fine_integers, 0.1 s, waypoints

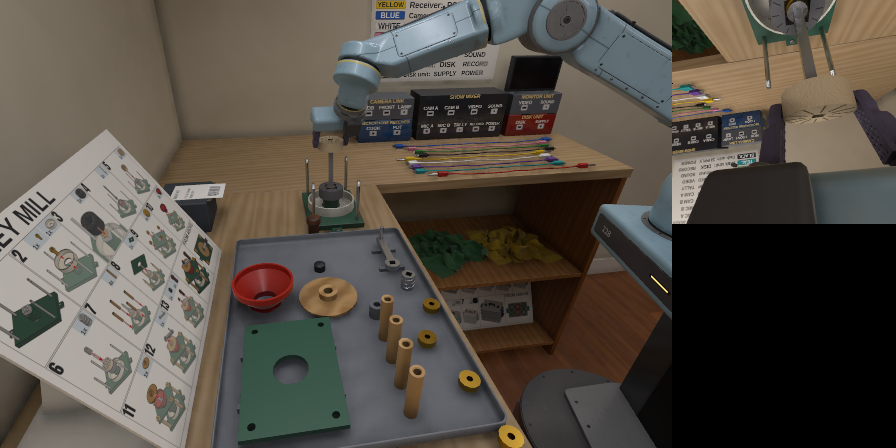R 769 -126 180, 18 -49 -85, 94 34 0, 57. Camera 710 713 451, 8 -86 -50, -100 -9 0
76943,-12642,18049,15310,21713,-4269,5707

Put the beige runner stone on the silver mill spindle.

76931,-12649,13222,15312,21700,-4251,5515
